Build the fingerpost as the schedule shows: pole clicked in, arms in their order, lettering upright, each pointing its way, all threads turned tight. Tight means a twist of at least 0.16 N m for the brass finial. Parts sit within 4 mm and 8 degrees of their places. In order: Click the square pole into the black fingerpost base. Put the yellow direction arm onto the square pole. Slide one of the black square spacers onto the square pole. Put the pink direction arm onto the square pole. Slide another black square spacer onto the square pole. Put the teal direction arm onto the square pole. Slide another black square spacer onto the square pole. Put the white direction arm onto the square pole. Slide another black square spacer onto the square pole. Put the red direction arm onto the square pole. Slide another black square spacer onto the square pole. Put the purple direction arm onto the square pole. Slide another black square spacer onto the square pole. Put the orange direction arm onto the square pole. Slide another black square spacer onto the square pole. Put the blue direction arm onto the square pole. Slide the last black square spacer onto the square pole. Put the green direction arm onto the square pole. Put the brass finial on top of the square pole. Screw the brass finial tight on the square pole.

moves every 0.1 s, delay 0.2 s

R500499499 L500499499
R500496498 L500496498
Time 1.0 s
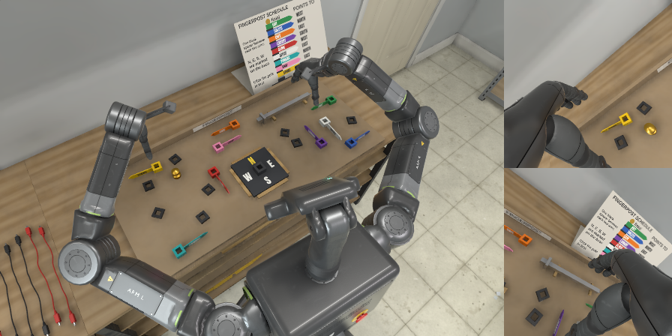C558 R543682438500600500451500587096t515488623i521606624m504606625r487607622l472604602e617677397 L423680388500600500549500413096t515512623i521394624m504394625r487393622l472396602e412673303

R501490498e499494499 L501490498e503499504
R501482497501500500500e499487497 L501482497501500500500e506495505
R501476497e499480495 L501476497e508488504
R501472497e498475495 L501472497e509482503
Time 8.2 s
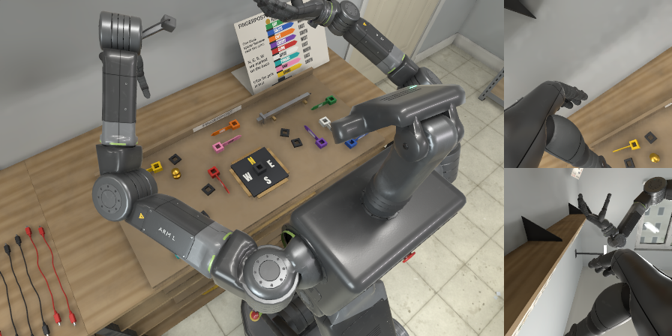C558 R514611460436434538435522427096t515488623i521606624m504606625r487607622l472604602e623665422 L427641405500600500556500417096t515512623i521394624m504394625r487393622l472396602e436644326

R499511504442480507500e499512496
R499511501443478507500e500509497
R498512499443477508500e500509497
R498512498445478508500e500509497
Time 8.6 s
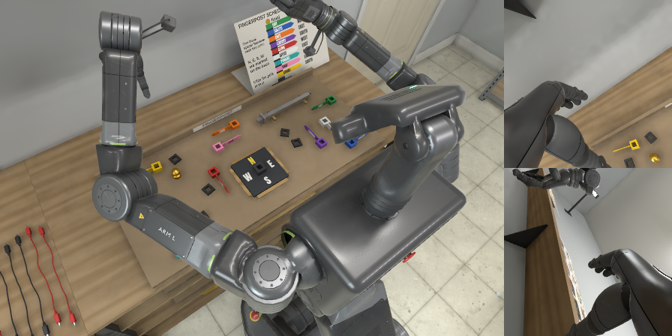C558 R514617465426472561457450425096t515488623i521606624m504606625r487607622l472604602e623670420 L427641405500600500556500417096t515512623i521394624m504394625r487393622l472396602e436643326

R498512498445479508500e500508497
R497515501444480508500e500509496
R496524509441484507500
R494536519444493503500
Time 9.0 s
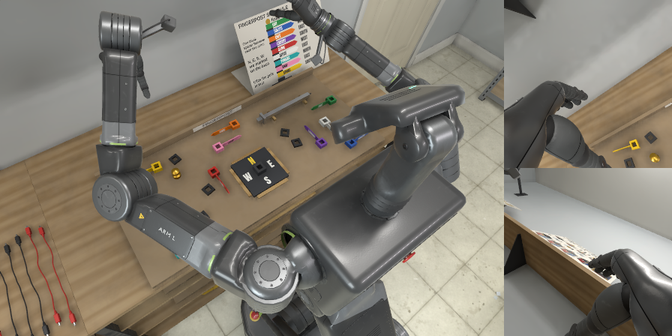C558 R513624464410506543482404477096t515488623i521606624m504606625r487607622l472604602e624673419 L427641405500600500556500417096t515512623i521394624m504394625r487393622l472396602e436644326

R494548527453503496500
R497554529464509489500
R501557528473511484500
R505559524478511482500e494509498
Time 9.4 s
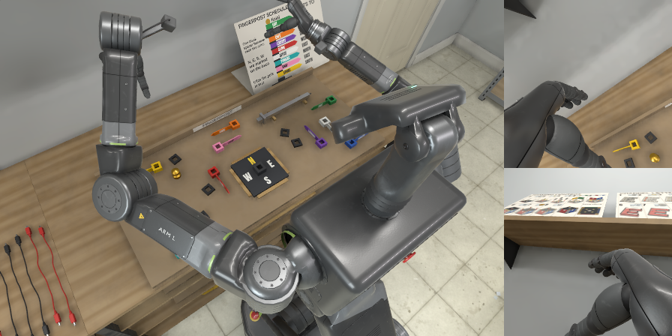C558 R510641473407529524484413547096t515488623i521606624m504606625r487607622l472604602e623677417 L427641405500600500556500417096t515512623i521394624m504394625r487393622l472396602e436643326

R509561520481511481500e492513497
R511563515482509480500e492513496
R515562511483506479500e493510496
R517561505483503480500e494510496
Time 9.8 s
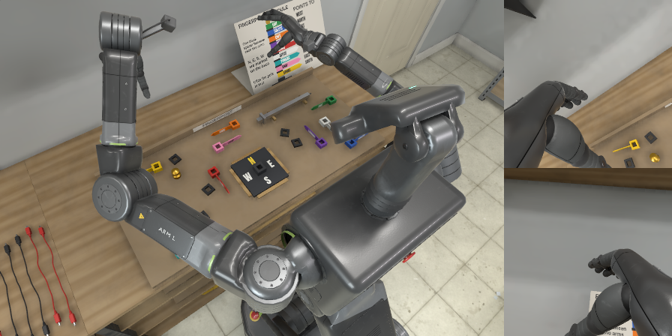C558 R513668482422558522475438574096t515488623i521606624m504606625r487607622l472604602e621681416 L427641405500600500556500417096t515512623i521394624m504394625r487393622l472396602e436644326

R518560499484500480500e495511496
R518555494485497482500e495510496
R517549490486495484500e495509496
R516542487487494487500e496508496
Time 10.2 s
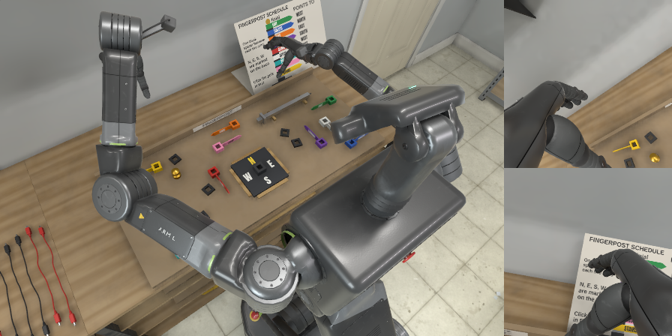C558 R521694484442581508463466587096t515488623i521606624m504606625r487607622l472604602e619685414 L427641405500600500556500417096t515512623i521394624m504394625r487393622l472396602e436644326

R514536486489493489500e496507496
R511528486491493492500e496506497
R509523487492493493500e497505498
R508517489493495495500e497504498
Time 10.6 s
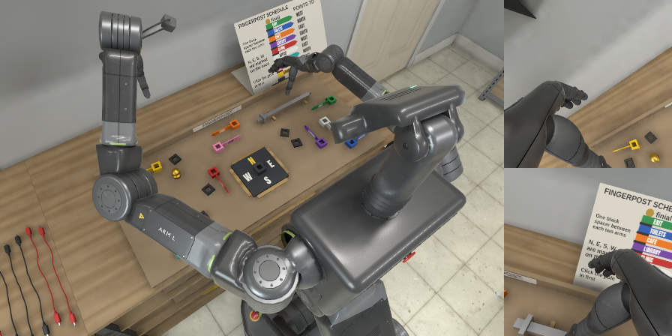C558 R528712478457590488452489587096t515488623i521606624m504606625r487607622l472604602e618689412 L427641405500600500556500417096t515512623i521394624m504394625r487393622l472396602e436643326

R506511491495496497500e498503499
R503505494
R501502496499499499500
hold
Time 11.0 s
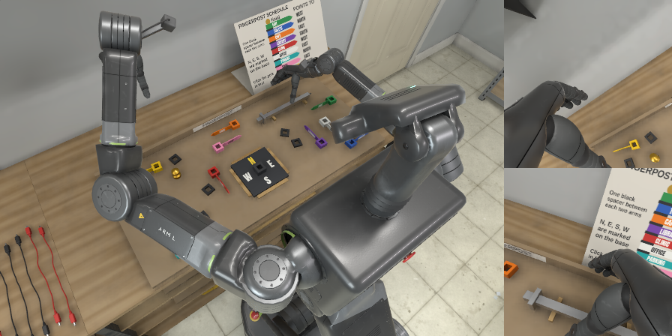C558 R531718474464590477445499584096t515488623i521606624m504606625r487607622l472604602e617691411 L427641405500600500556500417096t515512623i521394624m504394625r487393622l472396602e436643326

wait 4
R500498498
R500497498
hold
hold
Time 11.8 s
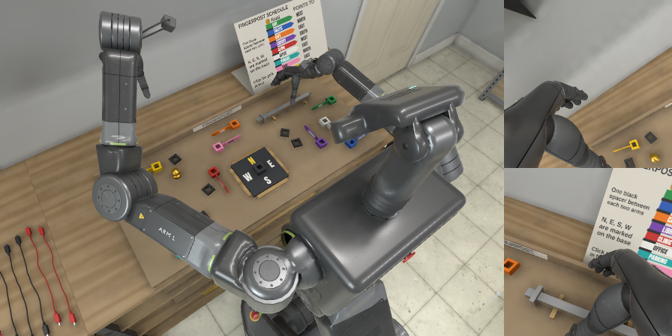C558 R531719473465591477445500583096t515488623i521606624m504606625r487607622l472604602e617691411 L427641405500600500556500417096t515512623i521394624m504394625r487393622l472396602e436644326

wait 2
Rr500497501
Ri501500500m501500500r500476499l501488505
Ri502500500m502500500r501442481l504457504
Rr502440455l507437481
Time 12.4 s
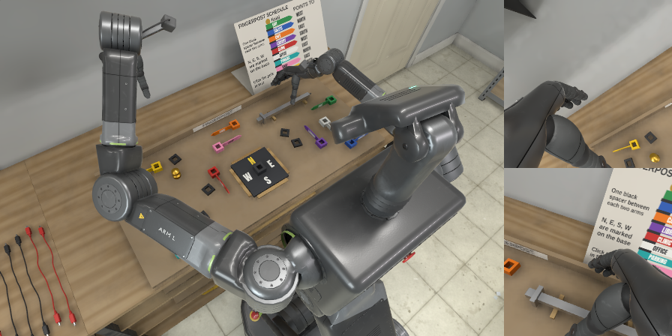C558 R531718473465591477445500583096t515488623i521606624m504606625r487606622l472604602e617691411 L427641405500600500556500417096t515512623i521394624m504394625r487393622l472396602e436644326

Ri502500500r503461449l506449456
Rl503477457
Rr501499488l500498475
Rr500500497l500501494
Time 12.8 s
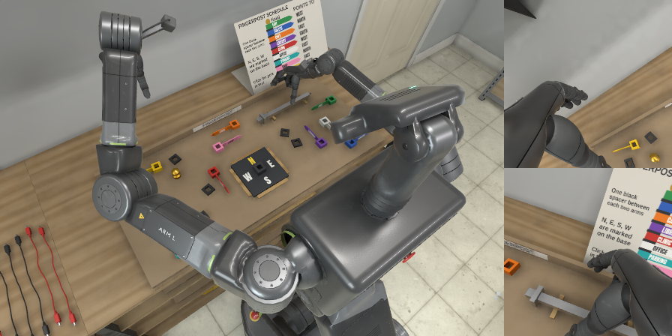C558 R531718473465591477445500583096t515488623i523606624m506606625r489541582l478541586e617691411 L427641405500600500556500417096t515512623i521394624m504394625r487393622l472396602e436644326

Rr500501496l500501496
Li499500500m500510500r500504501
Rr500500498l501500498 Li497500500m500534493r500524499l501512505
Rl501500500 Li495500500m501555471r501558481l504543504
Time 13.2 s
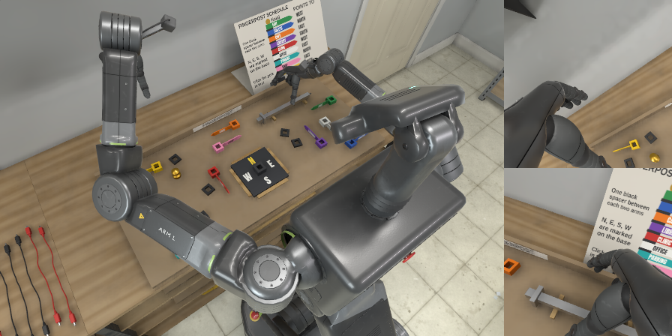C558 R531718473465591477445500583096t515488623i524605624m506606625r490540568l478538562e617691411 L427641405500600500556500417096t515512623i521394624m504394625r487393622l472396602e436644326

Li495500500m502549457r502560455l507563481
Lm502527461r503539449l506550456
Lm501508479l503523457
Lm500502493r501501488l500502475
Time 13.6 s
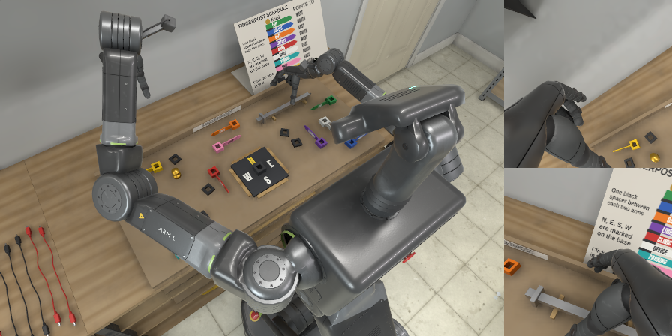C558 R531718473465591477445500583096t515488623i524605624m506606625r490540566l479539560e617691411 L427641405500600500556500417075t515512623i516395624m505448599r488449603l476439605e436644326

Lm500501495r500501497l500500494
Lr500499497l500499496
Lr500499497
Ll501500498
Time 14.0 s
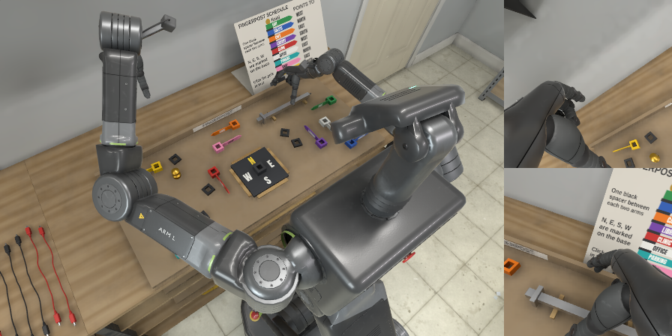C558 R531718473465591477445500583096t515488623i524605624m506606625r490540566l479539560e617691411 L427641405500600500556500417072t515512623i515395624m506456577r490461569l478462562e436644326

R500500499t500505501i500491501m500494500 L502503497500501500500t500495502i500511502l501500500
R500502499t500511501i500486501m500489500 L504509494501502499500t500489502i500517500
R500504499t500511501i500486500m500488500 L506516490502504497500t500489501i500516497
R500504498t500513500i500489500m500488500 L507520488502505496500t500489500i500512490
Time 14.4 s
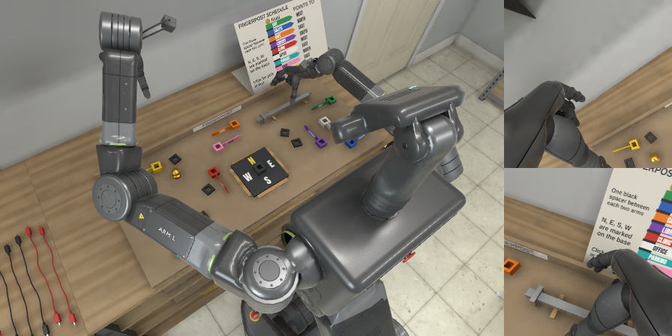C558 R531719473465591477445500583096t515489623i524603625m506605625r490540566l479539560e617691411 L428641405500600500556500417070t515511623i515397624m506457575r490460567l479461560e435644326

R500503498t500512500i500488500m500488500 L508525487502506496500t500491496i501511484
R500503499t500513500i500487500m500488500 L510529486503507496500t500490490i501510487
R501504499t500513500i500488500m500488500 L512533484503508495500t500488483i500503493
R501504499t500511500i500495500m500488500 L512535483503508494500t500490486i500503498
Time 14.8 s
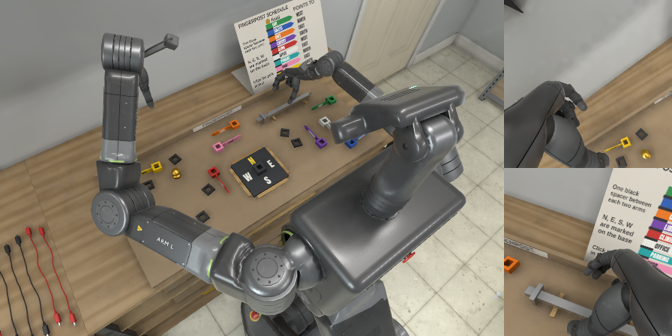C558 R531721473465591477445500583068t515505624i524586625m506589625r490540566l479539560e617692411 L430650401504600502551499414044t515497624i515419615m506457575r490460567l479461560e433652320

R500504499t500509500i500495500m500495500 L513536483502508494500t500493494
R500504499t500502500m501495500 L513537483502508494500t499499503i501506498m500500499r500500498l500500499
R500504499t500502500m501497500 L513536483502508494500t500500499i500501499r500500499
R501504499t500502500r500500499l500500499 L513536483502509494500t500502499i500501500
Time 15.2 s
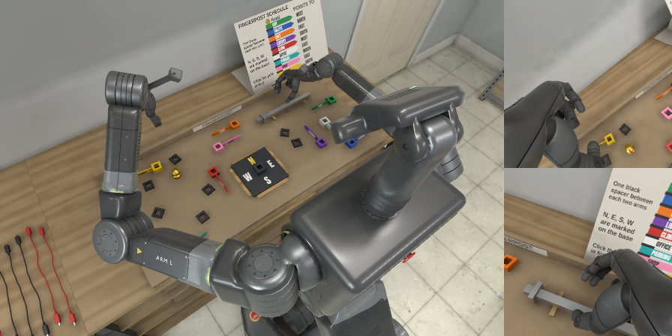C558 R531723473465591477445500583042t515518624i524575625m506575625r490540566l479539560e617692410 L436664395512599505541500409028t516484608i516424608m506457575r490460567l479461560e431666310

R500504499t500509498i499495499m500495498r500500498l500500498 L513537483502509494500t500496497i500504499m500500498r500500499l500500499
R500504499t500501500i500499500m500499500r500501500l500500499 L513537483502508494500t501491498i502509498m500500497r500500497l500500497
R500504499i500501500l500500501 L513537484502508494500t501500498i500498500m500500501r500500501l500500501
R501504499r500500501l500500501 L512536484502508494500t500500498i499496501
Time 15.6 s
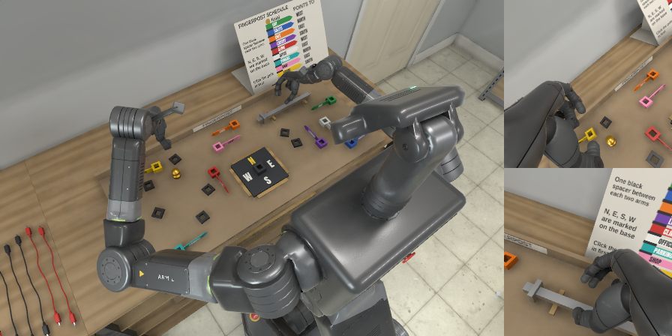C558 R531725473465591477445500583035t515522624i524571625m507572625r490540566l479539559e617693410 L441679389521598506529500404027t515484608i517427607m506457573r490460565l479461559e432677298

R501504500 L512536485501508494500t500502499i499493502r500500502l500500502
R501503500 L511536486501508494500
R500504499 L509534489501507495500
R500504499 L507529491501506496500
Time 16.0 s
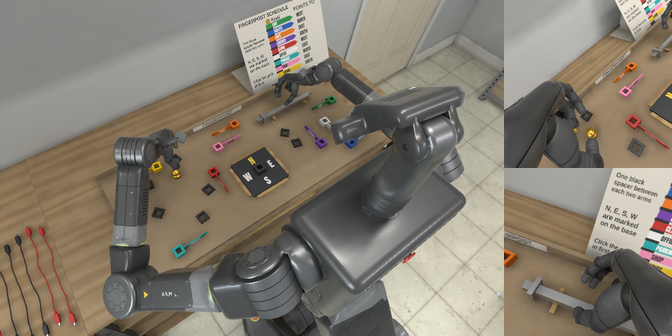C558 R531727473465591477445500583036t515521624i524572625m507572625r490540566l479539560e617694409 L447695383529595506518500402024t516481606i517427607m506457574r490460566l479461560e434685287

R500504499 L505525494500504496500
R501503499 L503522495500503497500
R501504499 L502516497500502498500
R501504499
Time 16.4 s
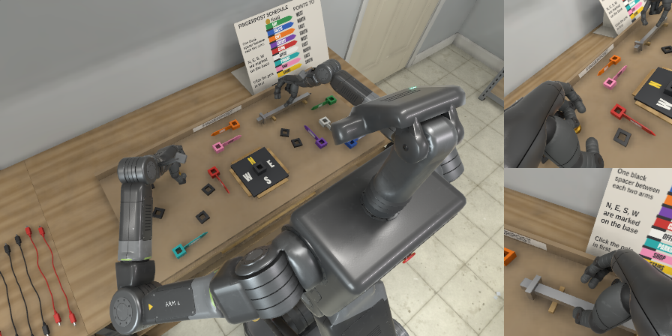C558 R531729473465591477445500583036t515521624i524572625m507572625r490540566l479539560e617694409 L450707379536593504510500400024t516480606i517425608m506457574r490460566l479461559e437690280

R500503499
hold
hold
hold
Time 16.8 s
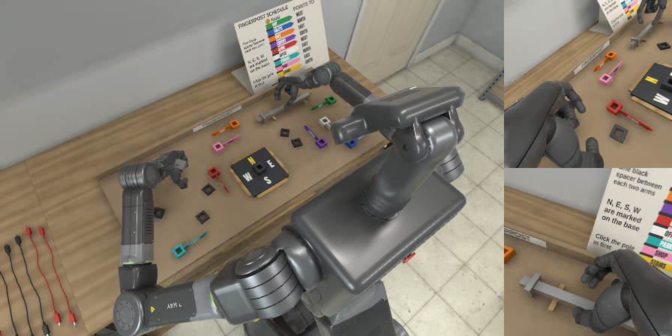C558 R531731473465591477445500583036t515521624i524572625m507572625r490540566l479539560e616695409 L450712378538593503508500400024t516480606i517425608m506457574r490460566l479461559e439692279

hold
hold
L501498499
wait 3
R501506499
R501514499500499500500
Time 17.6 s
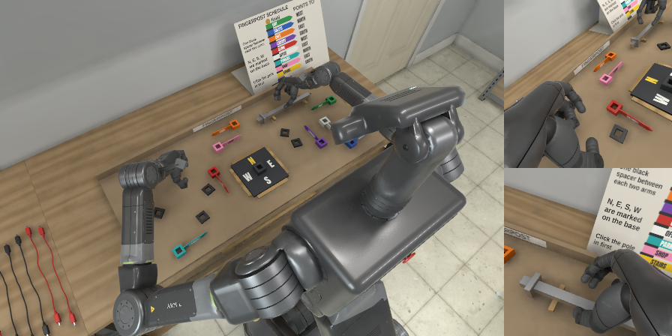C558 R531731473465591477445500583036t515521624i524572625m507572625r490540566l479539560e616695409 L450711378538593503508500400024t516480606i517425608m506457574r490460566l479461559e438692279

R500518498
R500515499
R501510500
R501506499
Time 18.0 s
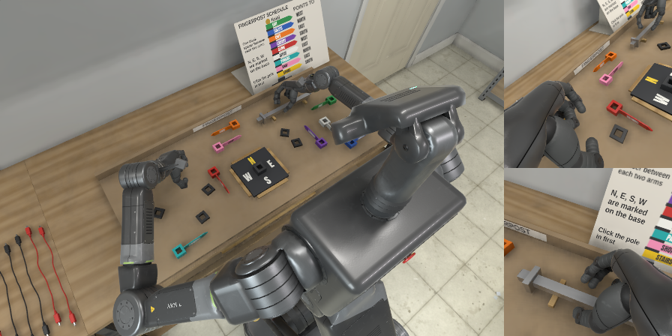C558 R531737473465591476444500583036t515521624i524572625m507572625r490540566l479539560e615696408 L450711378538593503508500400024t516480606i517425608m506457574r490460566l479461559e438692279

hold
hold
hold
R500499500t500503500i500498500m500497500
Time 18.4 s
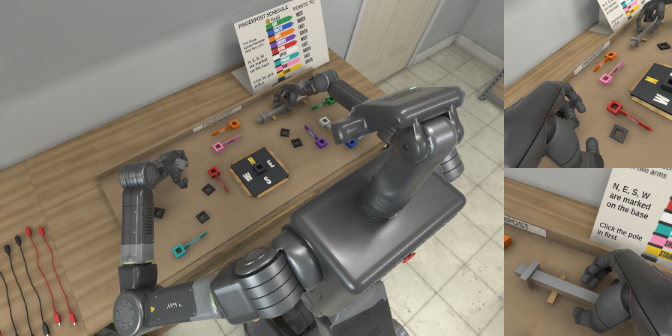C558 R531739473465591476444500583036t515521624i524572625m507572625r490540566l479539560e615697407 L450711378538593503508500400024t516480606i517425608m506457574r490460566l479461559e438692279

R500500500t500506500i500496500m500495500
Ri500496500m500495500
R501499499t500505500i500496500m500495500
Rt500504500i500496500m500495500
Rt500504500i500496500m500495500
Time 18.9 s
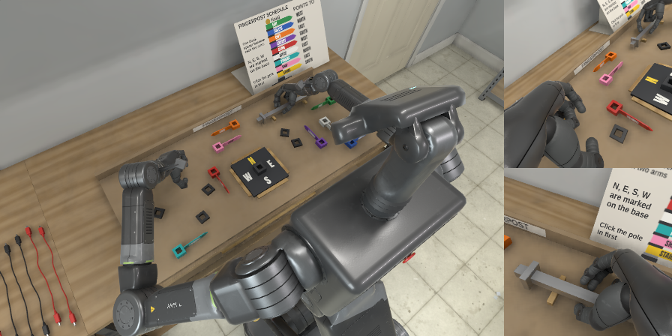C558 R531740473465591476444500583027t515526624i524568625m507567625r490540566l479539560e615697407 L450711378538593503508500400024t516480606i517425608m506457574r490460566l479461559e438692279

Rt500504500i500496500m500495500
Rt500504500i500496500m500495500
Rt500504500i500496500m500495500
Rt500504500i500495500m499500500
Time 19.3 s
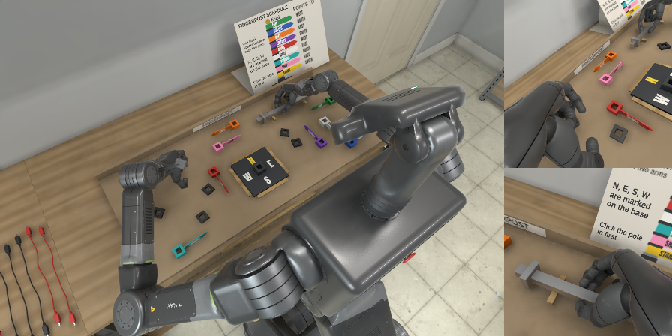C558 R531740473465591476444500583017t515531624i524564625m507561626r490540566l479539560e615697407 L450711378538593503508500400024t516480606i517425608m506457574r490460566l479461559e438692279

Rt500499500i500495500
Rt500502499i500499500m500497499
Rt500510497i499497498m500492497r500500499l500500499
R500497499t501519494i498493497m500490496r500500497l500500497
